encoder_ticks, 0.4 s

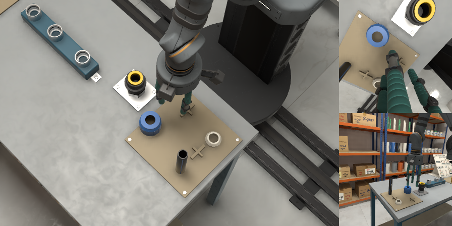R joints -24 16 25 140 -5 17 16, 448 95 113, 0 0 -100, -20 -98 1, 54. Torso joints 763. Camera 881 445 1404, -28 -24 -93, -70 71 3
1778,2229,2335,3641,1987,2245,2228,54,763

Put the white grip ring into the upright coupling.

1648,2225,2412,3608,2032,2191,2429,54,763
